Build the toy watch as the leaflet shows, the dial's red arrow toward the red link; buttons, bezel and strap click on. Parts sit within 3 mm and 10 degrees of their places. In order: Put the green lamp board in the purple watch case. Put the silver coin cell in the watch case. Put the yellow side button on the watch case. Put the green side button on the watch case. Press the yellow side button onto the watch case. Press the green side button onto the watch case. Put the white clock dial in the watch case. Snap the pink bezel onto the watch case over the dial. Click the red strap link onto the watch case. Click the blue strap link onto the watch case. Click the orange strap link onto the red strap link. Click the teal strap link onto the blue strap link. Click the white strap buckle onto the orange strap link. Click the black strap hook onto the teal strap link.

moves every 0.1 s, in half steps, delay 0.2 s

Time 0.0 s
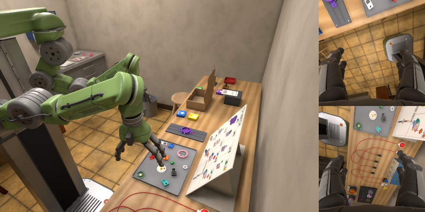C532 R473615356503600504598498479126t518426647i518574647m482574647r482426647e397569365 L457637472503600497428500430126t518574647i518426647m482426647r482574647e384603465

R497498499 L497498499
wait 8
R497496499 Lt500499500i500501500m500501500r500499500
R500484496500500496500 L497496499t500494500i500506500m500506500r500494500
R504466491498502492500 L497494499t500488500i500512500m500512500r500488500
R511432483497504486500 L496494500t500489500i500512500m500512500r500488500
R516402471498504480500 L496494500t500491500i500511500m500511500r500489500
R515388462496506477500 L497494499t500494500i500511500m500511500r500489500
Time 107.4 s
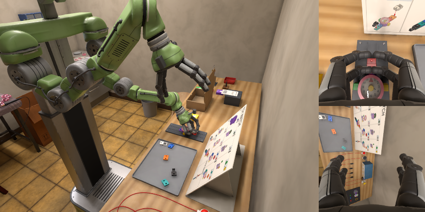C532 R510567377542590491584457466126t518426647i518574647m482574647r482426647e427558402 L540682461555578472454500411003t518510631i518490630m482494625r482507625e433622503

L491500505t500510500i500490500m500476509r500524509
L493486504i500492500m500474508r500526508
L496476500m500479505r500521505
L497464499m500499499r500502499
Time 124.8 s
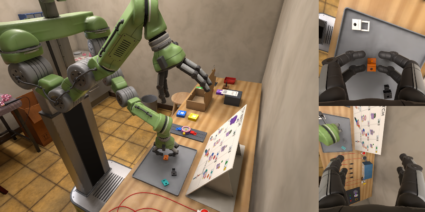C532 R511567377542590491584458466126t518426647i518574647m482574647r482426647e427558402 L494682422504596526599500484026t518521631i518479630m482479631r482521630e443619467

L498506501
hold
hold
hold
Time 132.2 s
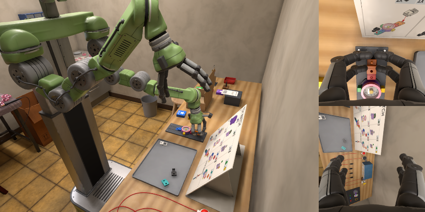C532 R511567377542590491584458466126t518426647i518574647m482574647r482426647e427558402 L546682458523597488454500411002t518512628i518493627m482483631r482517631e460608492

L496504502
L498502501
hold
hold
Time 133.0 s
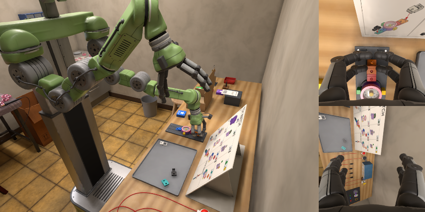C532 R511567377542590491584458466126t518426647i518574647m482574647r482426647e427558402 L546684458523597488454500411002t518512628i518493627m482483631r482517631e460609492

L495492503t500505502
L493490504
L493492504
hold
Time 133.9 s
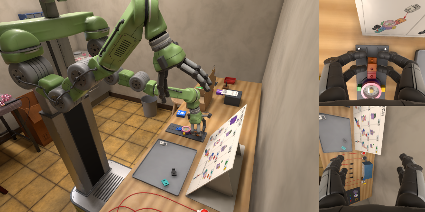C532 R511567377542590491584458466126t518426647i518574647m482574647r482426647e427558402 L546682459523597488454500411021t518519631i518481631m482481631r482519631e459609493

L496500502i500505500m500505500r500495500
L498502501t500498500i500504500m500504500r500495500
L498506501t500501499i500502499m500502499r500498499
L497514499t500498498i500505497m500505497r500495497
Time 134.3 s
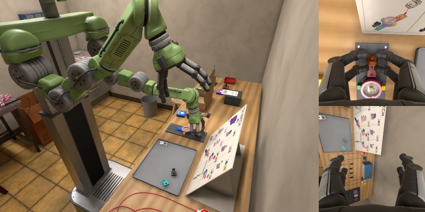C532 R511567377542590491584458466126t518426647i518574647m482574647r482426647e427558402 L544682459523597488454500411008t518512631i518488631m482488631r482513631e458609493

L496520500t500501500i500501500m500501500r500499500
L494528501t500499500i500503499m500502500r500497500
L495534503t500497499i500505498m500504500r500496500
L493538504t500495497i500507496m500505499r500495499
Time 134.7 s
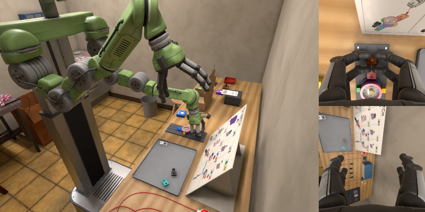C532 R511567377542590491584458466126t518426647i518574647m482574647r482426647e427558402 L545684459524596488454500411004t518511630i518491630m482492627r482508627e458610493

L493540504t500496498r500495500
Lt500501502i500495503m500498504r500503504
Lr500505507
Lm500497506r500505508
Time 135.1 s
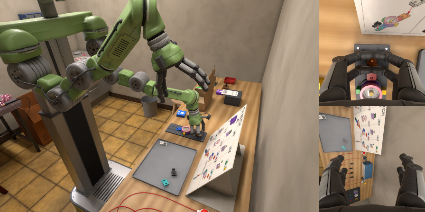C532 R510567377542590491584457466126t518426647i518574647m482574647r482426647e427558402 L545685459524596488454500411000t518508628i518495627m482493625r482506625e460609492

Li500498501r500506509
L493534504t500504501i500496501m500490510r500511510
L493516504t500510500i500491500m500482510r500519510
L493496504t500511500i500489500m500477510r500524510
L493484504i500492500m500475509r500526509
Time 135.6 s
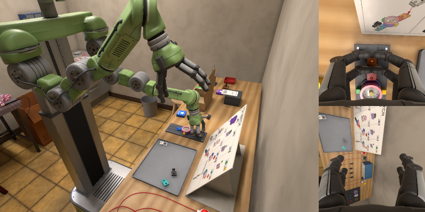C532 R510567377542590491584457466126t518426647i518574647m482574647r482426647e427558402 L545685459523597488454500411005t518510631i518490631m482493625r482506625e460609492

L495476503t500503500m500480505r500521505
L496466500m500500498r500501498
L493466499m500508496r500491496
L491476487498504496500m500510496r500489496
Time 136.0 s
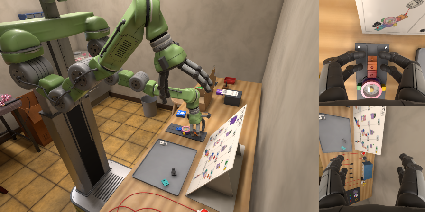C532 R512568377542590491584458466126t518426647i518574647m482574647r482426647e427558402 L545682459522597488454500411025t518521631i518480631m482469635r482531635e458609493

L488488470496508493500
L480494443492516486500m500503499
L471492418488526482500
L463494404486530478500
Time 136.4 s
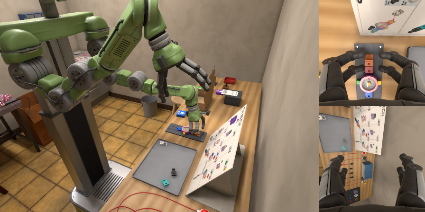C532 R511567377542590491584458466126t518426647i518574647m482574647r482426647e427558402 L543677456525596486452500412026t518521631i518479631m482477631r482523631e456608493

L462494398483530477500r500499500
L460494399481530478500
L463494399478532480500
L463498399476532481500
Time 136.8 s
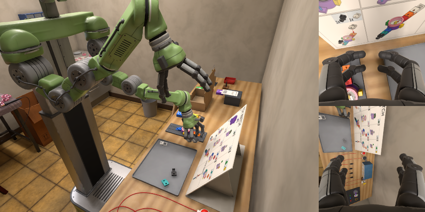C532 R511567377542590491584458466126t518426647i518574647m482574647r482426647e427558402 L537675435535589471435500424026t518521631i518479631m482479631r482522631e447614491

R498500501 L464500401477532483500
L463504404478530485500
L467504411476528486500
L474510437481520490500
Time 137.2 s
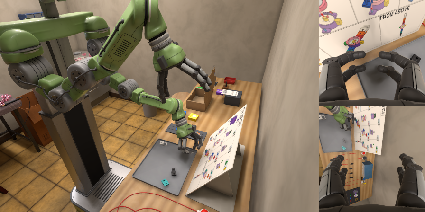C532 R511567377542590491584458466126t518426647i518574647m482574647r482426647e427558402 L529675413537578449419500442026t518521631i518479631m482479631r482521631e442618488

L484510463488512495500
L491508484495506498500
L497502495
hold
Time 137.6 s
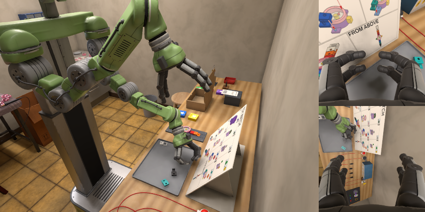C532 R511567377542590491584458466126t518426647i518574647m482574647r482426647e427558402 L524676398533568435411500455026t518521631i518479631m482479631r482521631e442621485

hold
hold
B498497500
B493487500
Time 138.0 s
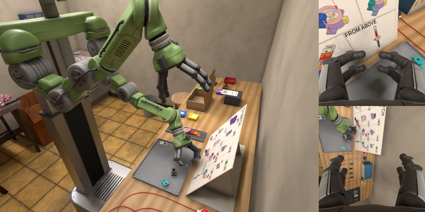C532 R511567377542590491584458466126t518426647i518574647m482574647r482426647e427558402 L523677397533567434410500456026t518521631i518479631m482479631r482521631e442621485

B486473501
B479461501
L486494492501500497500 B475453500
B474451500
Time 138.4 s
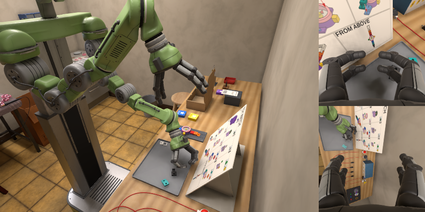C532 R506568374541591491584458466126t518426647i518574647m482574647r482426647e422558398 L518677393532567433411499455026t518521631i518479631m482479631r482521631e437621482

B476454500
L506502506 B481463501
B488476501
B495490500
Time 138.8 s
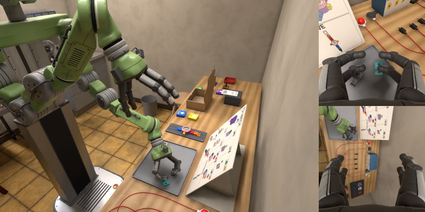C532 R483567357543590492584457466126t518426647i518574647m482574647r482426647e403558385 L496676378534567434410501455026t518521631i518479631m482479631r482521631e417622468

hold
hold
hold
hold
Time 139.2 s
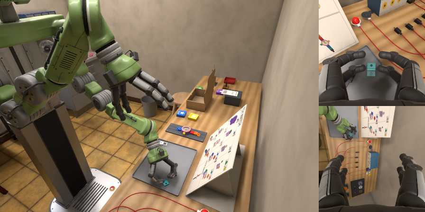C532 R482568356542590491584458466126t518426647i518574647m482574647r482426647e398558381 L494677376533567434411500455026t518521631i518479631m482479631r482521631e412622464

hold
hold
hold
hold
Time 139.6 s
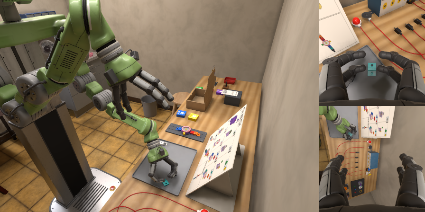C532 R481567356542590491584458466126t518426647i518574647m482574647r482426647e397558381 L494677376533567434411500455026t518521631i518479631m482479631r482521631e412622464

hold
L499506503
L497512504500502500500
L496516502
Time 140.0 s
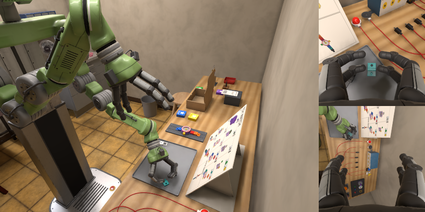C532 R482567356542590491584458466126t518426647i518574647m482574647r482426647e397558381 L494677376533567434411500455026t518521631i518479631m482479631r482521631e412622464

L498514501
L498512501
L499506503
hold
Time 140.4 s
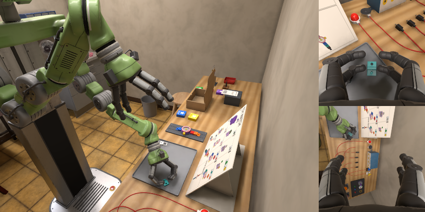C532 R481567356542590491584458466126t518426647i518574647m482574647r482426647e397558381 L494681376533567433410500456026t518521631i518479631m482479631r482521631e413622464

L498500501
hold
hold
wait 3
L496498500
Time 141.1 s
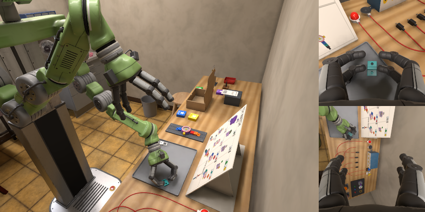C532 R481567356542590491584458466126t518426647i518574647m482574647r482426647e397558381 L494682377533567433410500456026t518521631i518479631m482479631r482521631e413623464

hold
L498498501
hold
L498498501
Lt500495500i500505500m500505500r500495500
L498500501
L498502501i500505500m500505500r500495500
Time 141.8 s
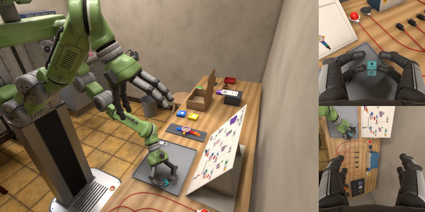C532 R481567356542590491584458466126t518426647i518574647m482574647r482426647e397558381 L494682376533567433410500456026t518521631i518479631m482479631r482521631e413623464

Lt500497500i500505500m500505500r500495500
Lm500501500r500499500
Lt500497500r500500499
Lt500501499i500502499m500504498r500496498
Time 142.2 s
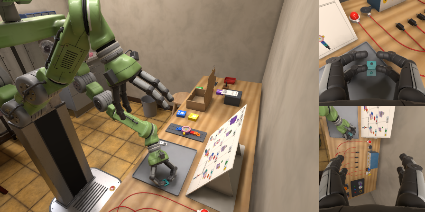C532 R481567356542590491584458466126t518426647i518574647m482574647r482426647e397558381 L494682376533567433410500456015t518516631i518485631m482483631r482517631e413623464

Lt500499498i500504497m500507496r500493496
Lt500498497i500507495m500510495r500490495
Lt500497498r500489495
Li500504498
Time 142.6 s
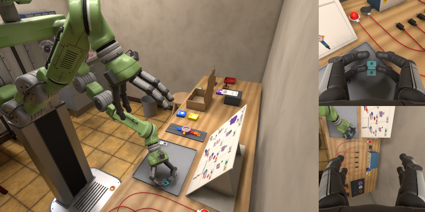C532 R481567356542590491584458466126t518426647i518574647m482574647r482426647e397558381 L494682376533567433410500456010t518515630i518488630m482483631r482517631e413623464

L498498501i500501500
L498496501
L498490501
L498480501
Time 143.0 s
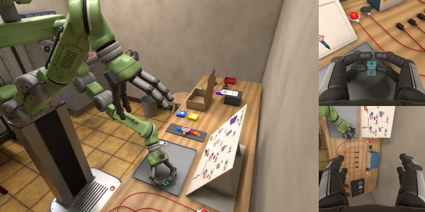C532 R481567356542590491584458466126t518426647i518574647m482574647r482426647e397558381 L494682376532567433410500456002t518512628i518494626m482483631r482517631e413623464

L499472507
L503462521500496500500
L507462546500492500500
L514472579500486500500
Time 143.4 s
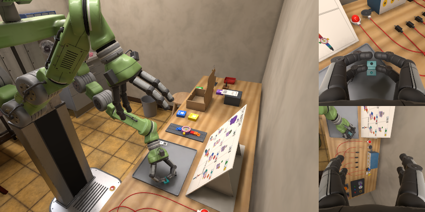C532 R481567356542590491584458466126t518426647i518574647m482574647r482426647e397558381 L494678378533567434410500456002t518512628i518494627m482483631r482517631e412622465

L519484604499480498500
L523492615499478498500
L523496620500478500500
L524498622500478500500
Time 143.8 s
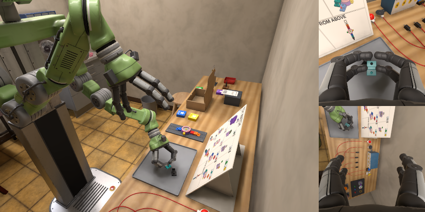C532 R481567356542590491584458466126t518426647i518574647m482574647r482426647e397558381 L498673396541567438416500445002t518512628i518494627m482483631r482517631e406623473

L525500619500478500500
L525500619500476500500
L524500622500476500500
L523500620500478500500
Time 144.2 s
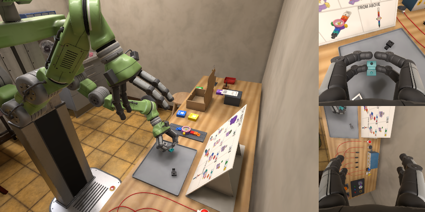C532 R481567356542590491584458466126t518426647i518574647m482574647r482426647e397558381 L503672422550567445426500432002t518512628i518494627m482483631r482517631e400625482

L523500620502478499500
L521500621502476499500
L522498618502476499500
L522498614502478499500
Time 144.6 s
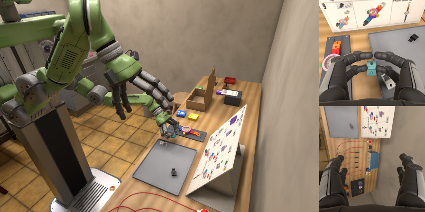C532 R481567356542590491584458466126t518426647i518574647m482574647r482426647e397558381 L509673449559567454439500421002t518512628i518494627m482483631r482517631e396626488

L517504598500482500500
L512516567500486500500
L506522536
L501522513503496501500
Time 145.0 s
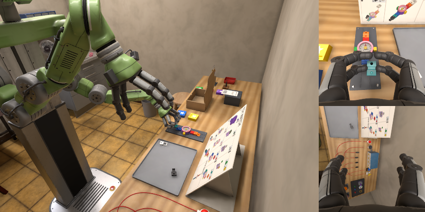C532 R481567356542590491584458466126t518426647i518574647m482574647r482426647e397558381 L513673472565566463451499413002t518512628i518494627m482483631r482517631e395626491

L498514501
hold
hold
hold
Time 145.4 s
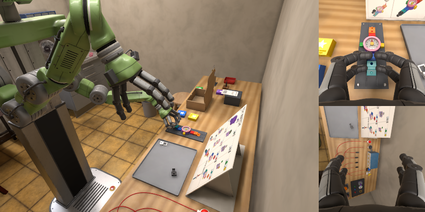C532 R481567356542590491584458466126t518426647i518574647m482574647r482426647e397558381 L514678475565567465453500412002t518512628i518494627m482483631r482517631e396627492

hold
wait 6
L502502499
L504506498
L502506499
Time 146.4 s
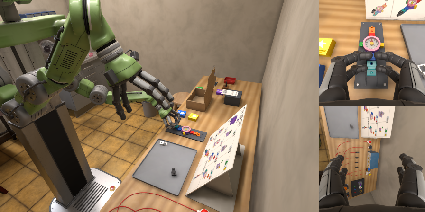C532 R481567356542590491584458466126t518426647i518574647m482574647r482426647e397558381 L514678475565567465453500412002t518512628i518494627m482483631r482517631e396627492

L499506498
L499504498
L497504499
L498504501
